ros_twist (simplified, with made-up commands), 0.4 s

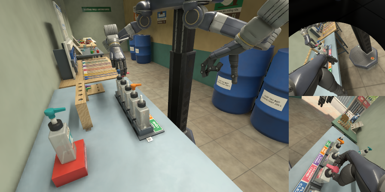R 420 17 998, 0 0 -100, 31 95 0, 16, tips 14 31 124, 24 61 125, 5 62 125, -10 43 56, -22 42 51. L 242 450 1036, -1 0 -100, 0 100 0, 94, tips 15 8 124, 24 -101 125, 6 -101 125, -10 -40 66, -21 -39 60. Base. Camera 759 663 1222, -53 -71 -46, -79 62 -5

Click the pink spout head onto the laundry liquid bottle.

right_twist: {linear: {x: 0.001, y: 0.000, z: -0.028}, angular: {x: 0.00, y: 0.00, z: -0.01}}
right_gripper: {position: 0.001}
right_thumb: {thumb_x: 0.000, thumb_y: 0.000, thumb_z: 0.000}
right_index: {index_x: 0.000, index_y: 0.000, index_z: 0.000}
right_middle: {middle_x: 0.000, middle_y: 0.000, middle_z: 0.000}
right_ring: {ring_x: 0.000, ring_y: 0.000, ring_z: 0.000}
right_little: {little_x: 0.000, little_y: 0.000, little_z: 0.000}
left_twist: {linear: {x: -0.001, y: 0.000, z: 0.001}, angular: {x: 0.00, y: 0.00, z: 0.00}}
left_gripper: {position: 0.094}
left_thumb: {thumb_x: 0.000, thumb_y: 0.000, thumb_z: 0.000}
left_index: {index_x: 0.000, index_y: 0.000, index_z: 0.000}
left_middle: {middle_x: 0.000, middle_y: 0.000, middle_z: 0.000}
left_ring: {ring_x: 0.000, ring_y: 0.000, ring_z: 0.000}
left_little: {little_x: 0.000, little_y: 0.000, little_z: 0.000}
cmd_vel: {linear: {x: 0.000, y: 0.000}, angular: {z: 0.000}}
